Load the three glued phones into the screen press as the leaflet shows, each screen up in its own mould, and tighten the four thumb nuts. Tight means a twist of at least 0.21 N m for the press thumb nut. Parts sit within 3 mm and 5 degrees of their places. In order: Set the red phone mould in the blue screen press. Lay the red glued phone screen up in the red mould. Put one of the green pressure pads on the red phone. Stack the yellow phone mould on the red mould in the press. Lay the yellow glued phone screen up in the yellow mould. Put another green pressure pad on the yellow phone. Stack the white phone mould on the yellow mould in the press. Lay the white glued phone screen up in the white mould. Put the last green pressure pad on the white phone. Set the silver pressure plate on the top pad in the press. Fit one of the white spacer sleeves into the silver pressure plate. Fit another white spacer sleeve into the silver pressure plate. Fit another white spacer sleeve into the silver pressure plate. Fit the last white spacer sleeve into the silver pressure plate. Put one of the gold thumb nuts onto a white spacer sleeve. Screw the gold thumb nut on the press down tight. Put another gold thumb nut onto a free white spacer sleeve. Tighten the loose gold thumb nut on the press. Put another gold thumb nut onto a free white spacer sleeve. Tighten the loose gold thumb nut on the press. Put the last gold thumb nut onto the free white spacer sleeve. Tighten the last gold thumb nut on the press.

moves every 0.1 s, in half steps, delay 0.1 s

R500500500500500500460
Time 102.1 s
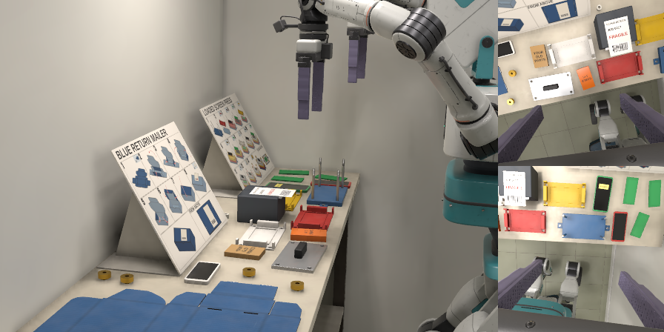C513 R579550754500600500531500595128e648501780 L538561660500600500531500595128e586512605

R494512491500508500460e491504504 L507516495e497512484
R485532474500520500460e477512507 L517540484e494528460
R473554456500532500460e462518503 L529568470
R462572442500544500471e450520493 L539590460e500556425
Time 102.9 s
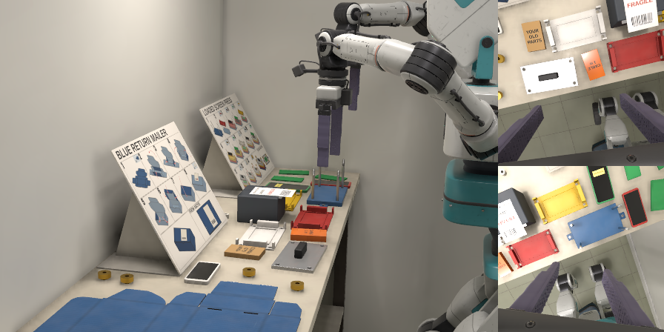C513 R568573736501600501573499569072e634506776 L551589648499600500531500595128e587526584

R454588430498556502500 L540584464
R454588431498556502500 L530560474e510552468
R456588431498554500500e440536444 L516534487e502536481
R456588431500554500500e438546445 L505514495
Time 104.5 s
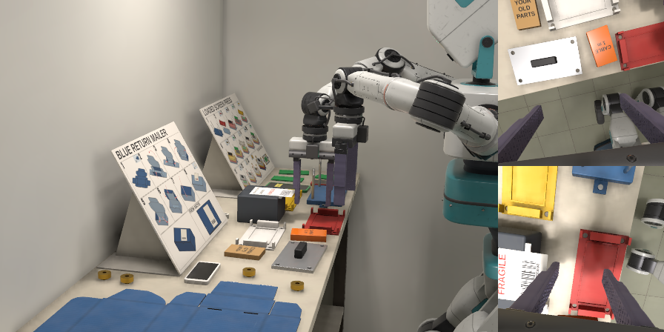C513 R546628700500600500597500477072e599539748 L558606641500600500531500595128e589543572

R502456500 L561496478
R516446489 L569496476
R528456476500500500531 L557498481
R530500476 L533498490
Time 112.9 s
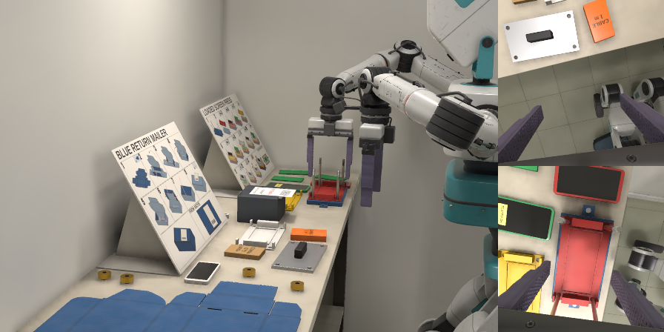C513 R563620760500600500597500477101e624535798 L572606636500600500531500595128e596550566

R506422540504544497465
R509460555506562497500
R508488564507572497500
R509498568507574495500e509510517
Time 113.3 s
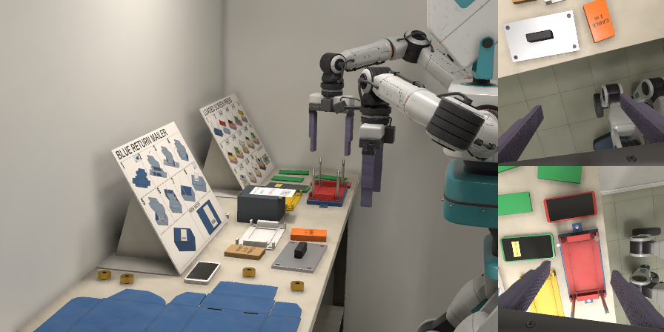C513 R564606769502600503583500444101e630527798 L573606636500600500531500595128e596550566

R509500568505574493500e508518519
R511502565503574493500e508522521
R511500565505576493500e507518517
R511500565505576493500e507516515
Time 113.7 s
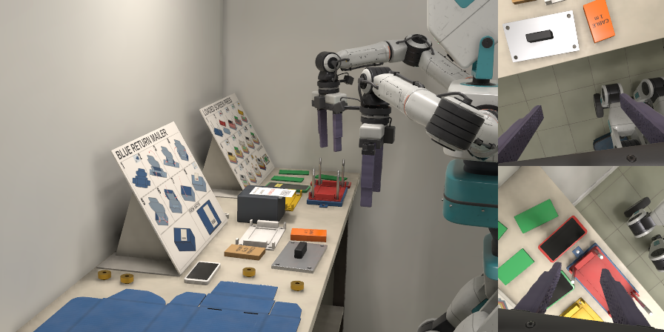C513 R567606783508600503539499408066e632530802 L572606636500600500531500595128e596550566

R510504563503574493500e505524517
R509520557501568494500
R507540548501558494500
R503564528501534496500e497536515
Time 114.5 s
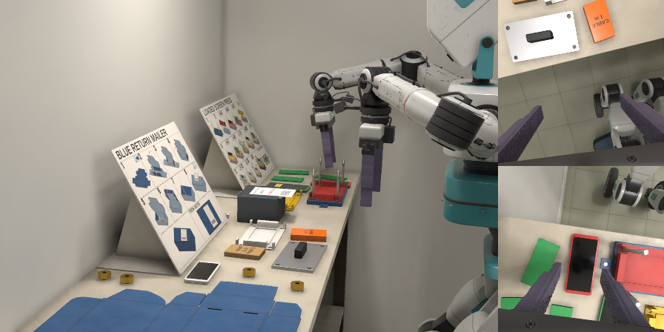C513 R569623799515599496477500403066e633544809 L572606636500600500531500595128e596550566

R500510498
hold
hold
R500498500498500490500
R500498500497498482500
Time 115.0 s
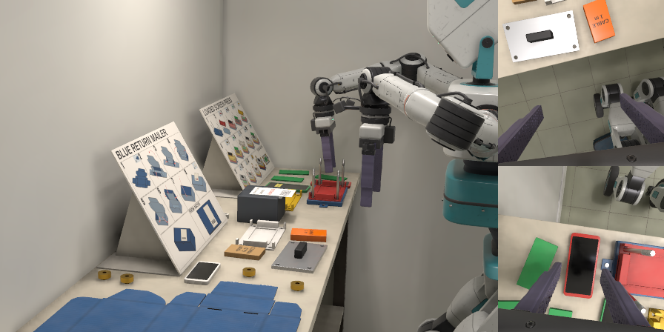C513 R569627799515599497477500403066e632545809 L572606636500600500531500595128e596550566

R500500498494498481500
R502500498495500483500
R502498498498500490500
hold
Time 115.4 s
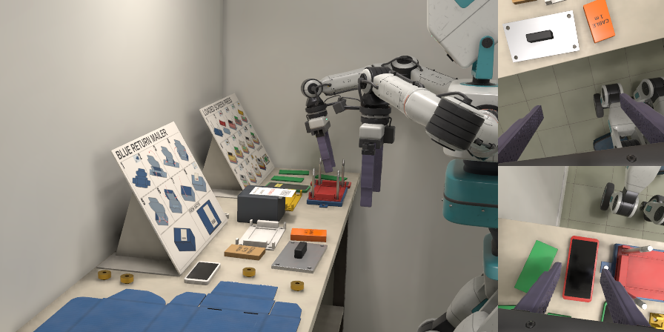C513 R569627799527596493477500403066e624548805 L572606636500600500531500595128e596550566

hold
hold
R498514502
R498528502
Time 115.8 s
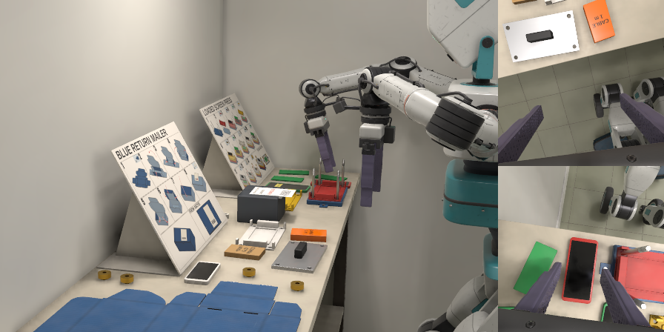C513 R569626798529596493477500403066e624548804 L572606636500600500531500595128e596550566

R500540502
R500544500
R500536500
R500524500
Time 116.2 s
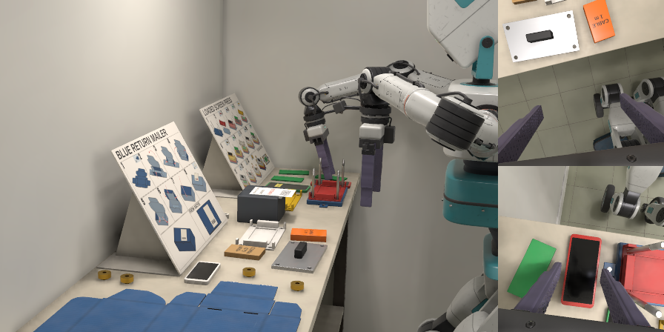C513 R569634799529596493477500403066e623552804 L572606636500600500531500595128e596550566

R500514500
hold
R500502500
R500500500500500500485
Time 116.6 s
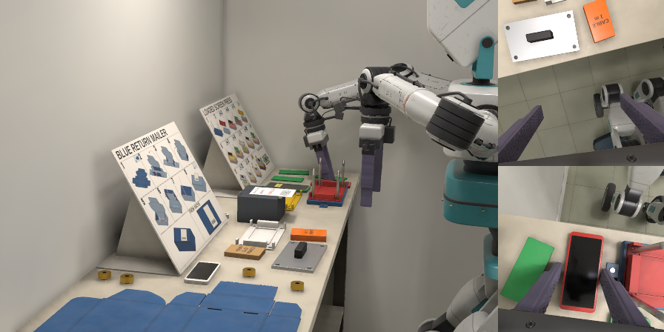C513 R569638799529596493477500403066e622553804 L572606636500600500531500595128e596550566

hold
hold
hold
hold
hold
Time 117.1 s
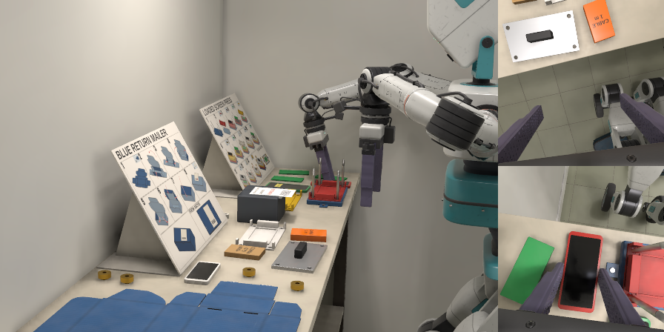C513 R569638799529596493477500403058e622553804 L572606636500600500531500595128e596550566

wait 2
R500470500
R500434500
R498398500
R500378500e508444488
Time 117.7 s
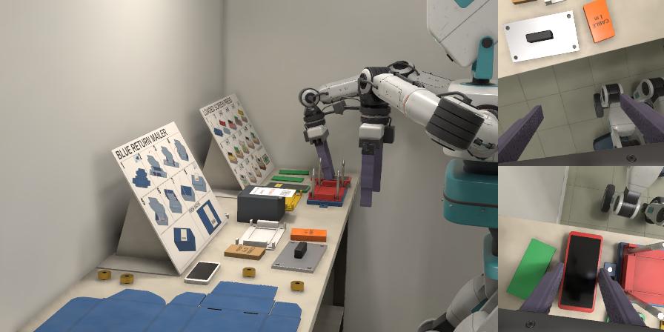C513 R569631799528596493478500403058e623550804 L572606636500600500531500595128e596550566

R499370496500496500500
R500376488500486498500
R498418468500462498500
R494464446500438500500
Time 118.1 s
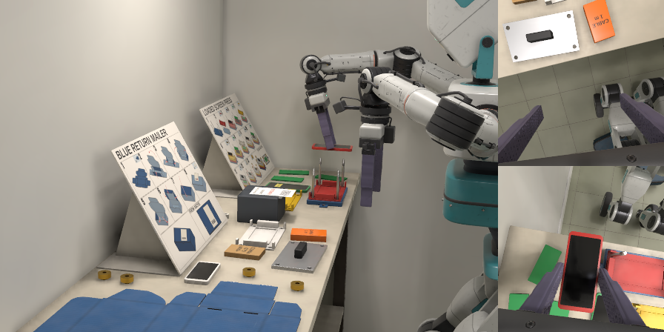C513 R569608798528596494480500402058e625539801 L572606636500600500531500595128e596550566

R494492436502426500500
R491498434500424498500
R489500435498424498500e484484472
R489502433498424500500
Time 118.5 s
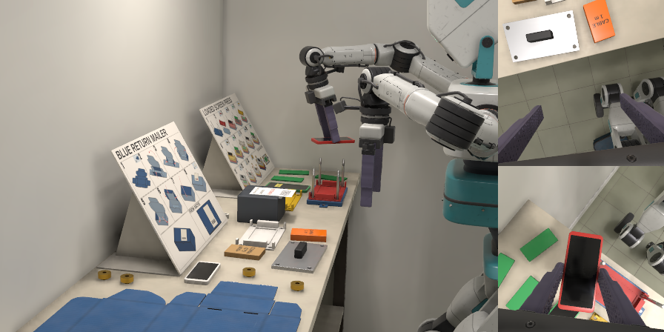C513 R568600787528596508526501403058e622535796 L572606636500600500531500595128e596550566

R489500433500426500500
R489498433500426500500
R487500433498424500500
R487506435498428500500
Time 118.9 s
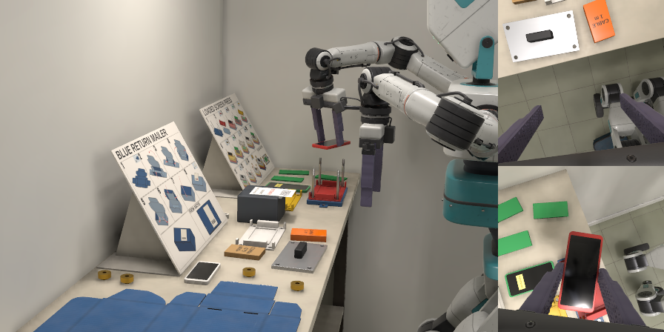C513 R565600770518595524579500439058e619532790 L572606636500600500531500595128e596550566

R490530451500448500500
R494556471500468500500
R498570488e488522500
R500570498
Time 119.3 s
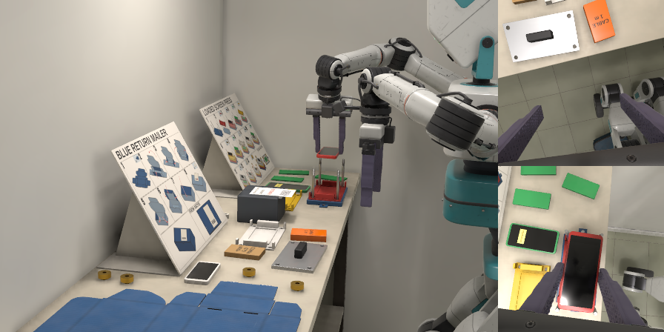C513 R563604760507595529596501474058e616534788 L573606636500600500531500595128e596550566

R502568500498500500500
R500566500
R500558500500500500500
R500550500
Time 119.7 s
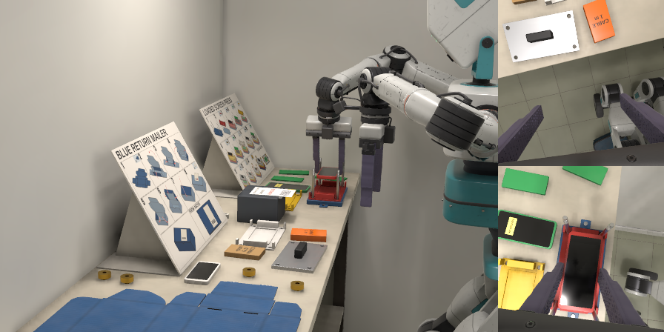C513 R563621759507596528597500477058e613540789 L572606636500600500531500595128e596550566

R500534500
R500518500
R500508500
R500504500
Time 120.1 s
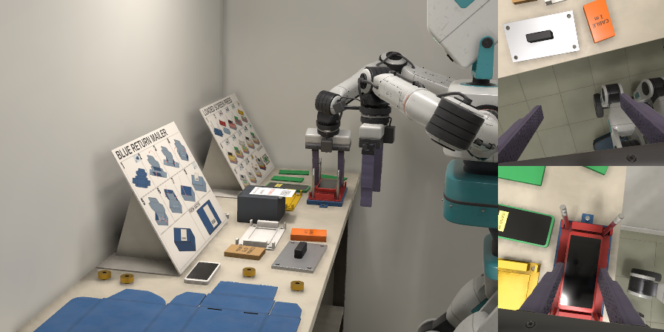C513 R563629759507596529597500477058e611544789 L572606636500600500531500595128e596550566

R500502500
hold
hold
hold
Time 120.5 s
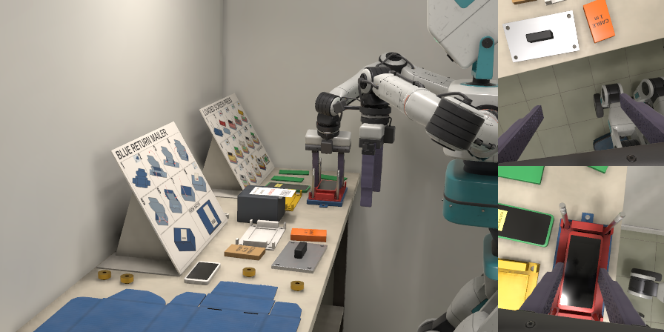C513 R563630759507596528597500477058e611544789 L572606636500600500531500595128e596550566

R500500500
R500504498
R500508498500498500500
R500512500
R500512500
R500508500
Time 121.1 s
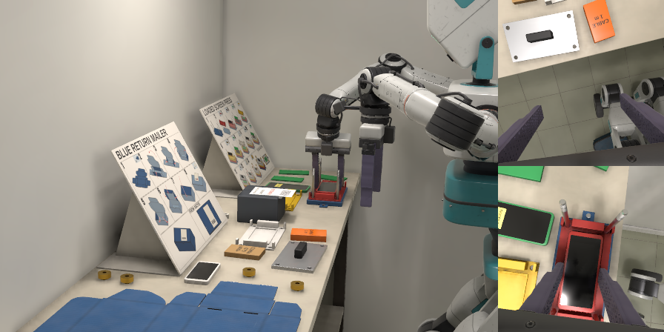C513 R563632759506596528598500478058e611545789 L572606636500600500531500595128e596550566

R500504500
hold
hold
hold
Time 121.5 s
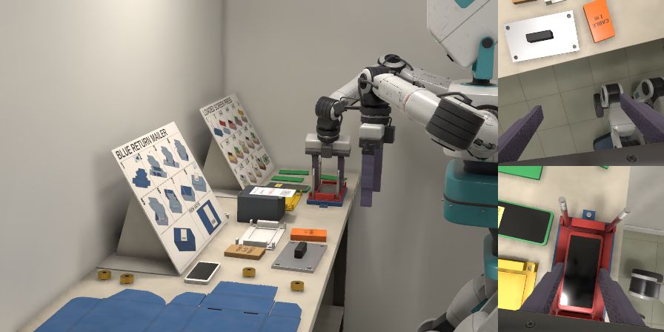C513 R563633759506596529598500478058e611545789 L572606636500600500531500595128e596550566

R502500500500500500510
R502500500500500500507
hold
hold
hold
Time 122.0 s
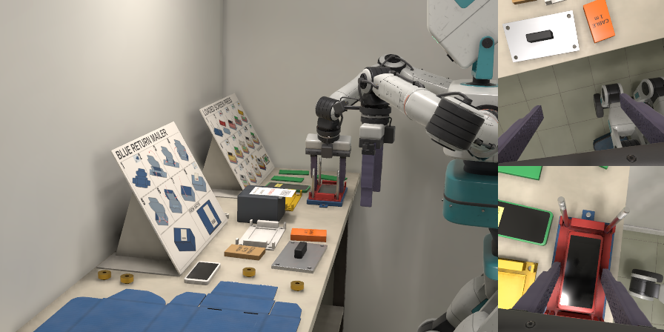C513 R563633759506596529598500478066e611545789 L572606636500600500531500595128e596550566

hold
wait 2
R504476499498500500500
R512452498494500501500
R530430498484500503500
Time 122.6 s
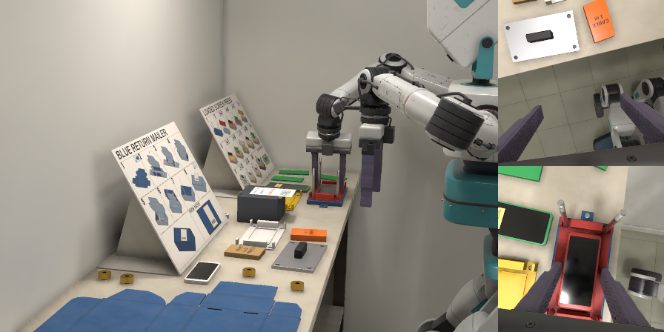C513 R563630759506596527598500478065e611545789 L572606636500600500531500595128e596550566

R546420497474500505500e571464562
R554416496471500506500e582468566
R552422494471500506500
R540440496478500504500
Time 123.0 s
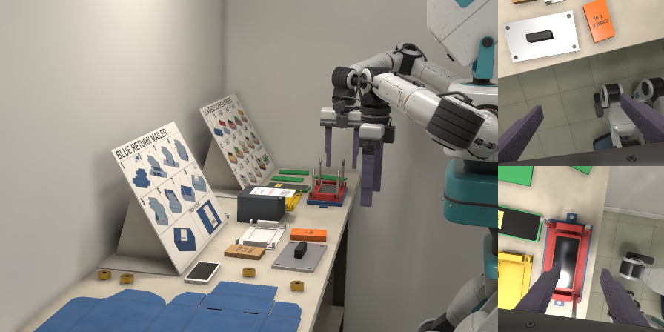C513 R573613758502600509598501478065e625538801 L573605636500600500531500595128e596550566

R526460499486502501500
R514480497492502500500
hold
hold
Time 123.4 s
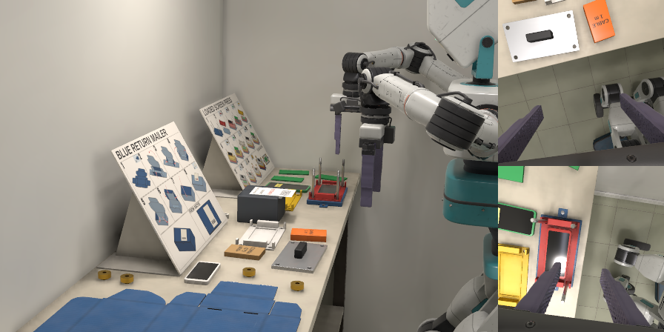C513 R578605758500600500597500477065e635537807 L573606636500600500531500595128e596550565

hold
B500500503
B500500510
B500500521
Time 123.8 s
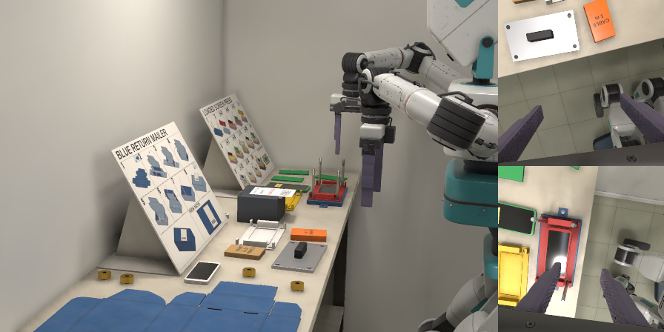C513 R578606757500600500598500478065e635537807 L573606635500600500530500595128e597550565

B500500532
B500500543
R498500498500498500500 L502500498 B500500552
B500500560
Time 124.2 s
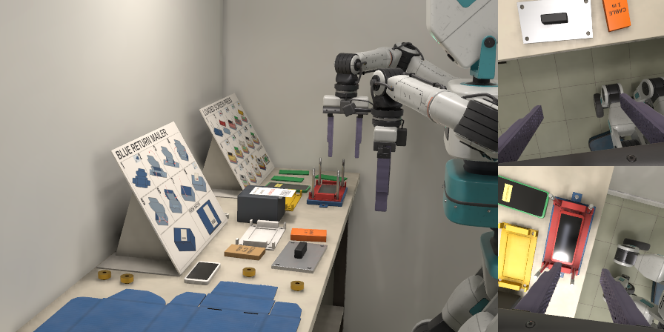C513 R570606747500600500599500489065e623537804 L579606626500600500520500598128e608550560

B500500567
B500500572
B500500576
B500500578
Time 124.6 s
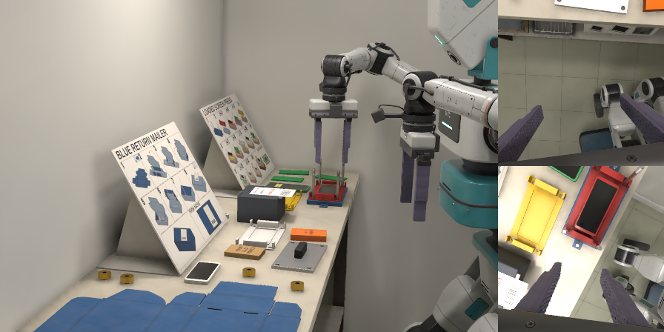C513 R559606726500600500599500510065e600537793 L593606609500600500499500600128e634550551

B500500578
B500500577
B500500574
B500500570
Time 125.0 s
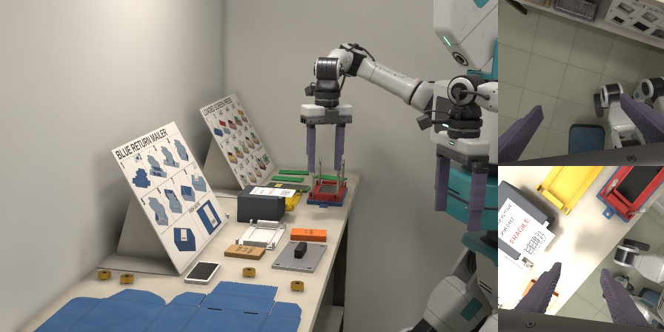C513 R553606704500600500595500530065e577537775 L610606596500600500479500598128e666551547

B500500563
B500500556
B500500547
B500500538
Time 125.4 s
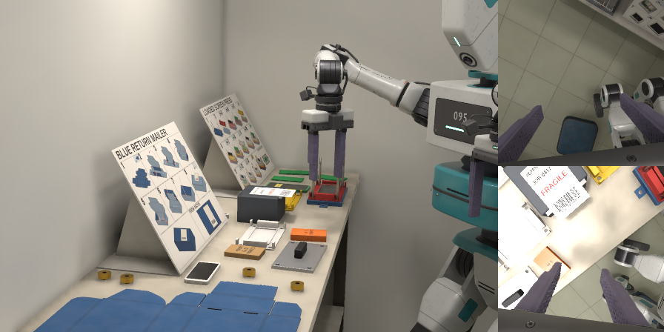C513 R552606679500600500587500550065e561537756 L630606586500600500458500591128e693551550

B500500527
R501500503 B500500516
L497500500 B501500503
R499500502 B507500487
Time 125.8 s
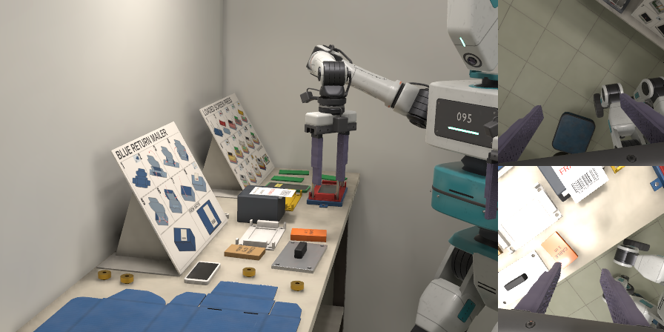C513 R552606672500600500583500556065e555537747 L637606584500600500452500588128e705550553

B517500469
R496502502500502500500 B528499453
L496502499 B534498443
B536498439
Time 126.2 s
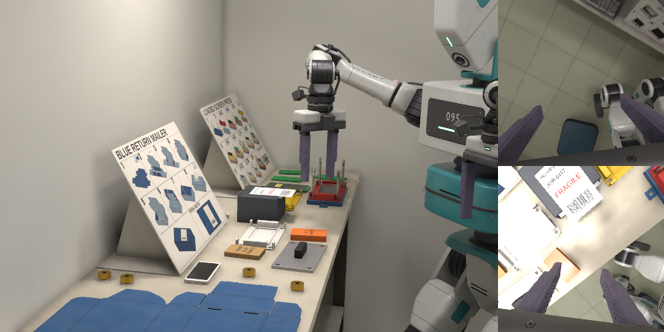C513 R544605680500600500589500546065e555537753 L619606584500600500462500592128e688550547

L499500502 B534498442
B528499451
B519499467
B508500485
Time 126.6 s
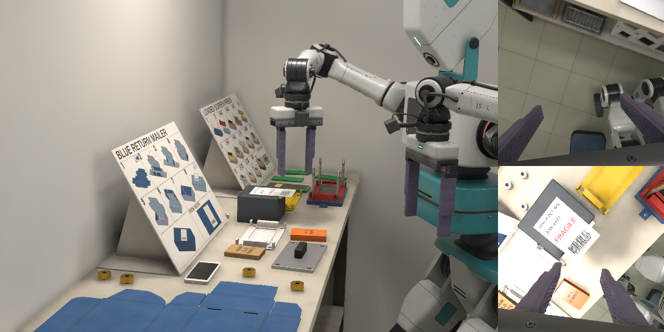C513 R532606694500600500595500531065e555537765 L590606587500600500477500597128e650550540

R503498497 L504498499
hold
hold
hold
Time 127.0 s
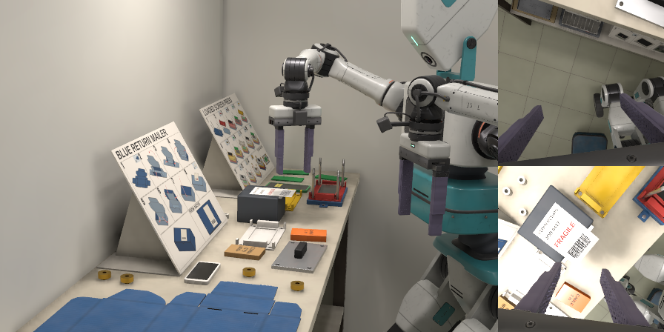C513 R532605695500600500595500530065e555537767 L589606588500600500478500598128e645550539

hold
hold
E493500
E470500
E438500
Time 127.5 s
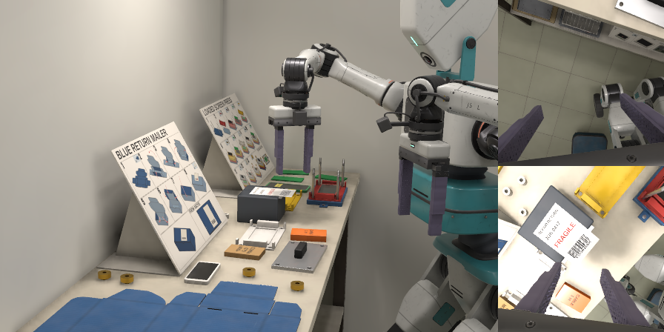C513 R532606695500600500595500530065e555537767 L589606588500600500478500598128e645550539

E408500
E391500
E395500
E418500
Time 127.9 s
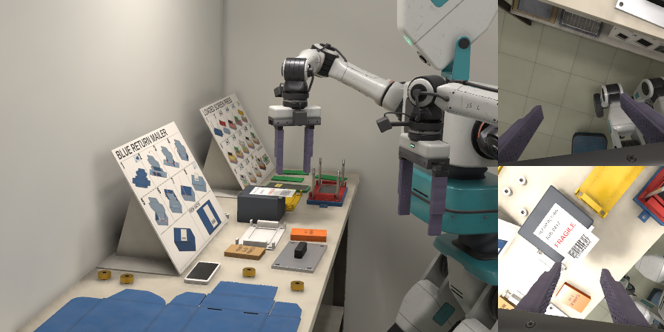C513 R532606695500600500595500530065e555537767 L588606588500600500478500598128e645550539

hold
hold
hold
hold
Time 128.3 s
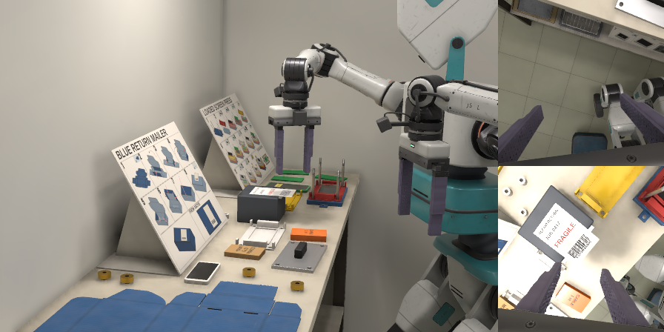C513 R532606695500600500595500530065e555537767 L588606588500600500478500598128e645550539

hold
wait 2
R502506529500514500495
R502512560500530500500
R503516591500546500500
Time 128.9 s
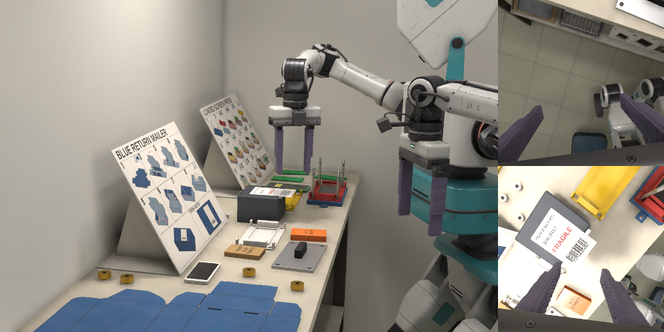C513 R532606697500600500597500526065e556537769 L588606587500600500478500598128e645550539

R503520612500558500500
R503524622500564500500
R506524623502564499500e572542584
R506524623501564498500e578544576
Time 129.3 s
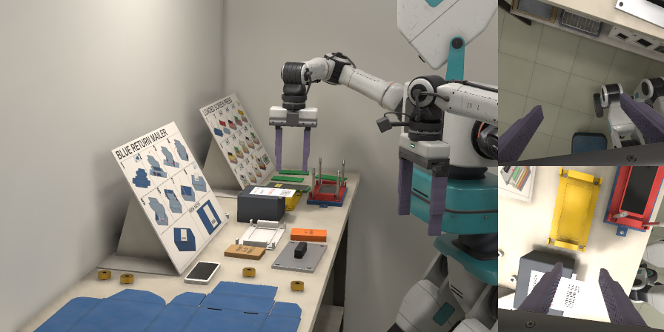C513 R532611723499600499598500480060e567545787 L588606588500600500478500598128e645550539

R504522624502564499500e579552567
R505524626502564499500e576558553
R505524626502564499500e577558545
R505524626502564499500
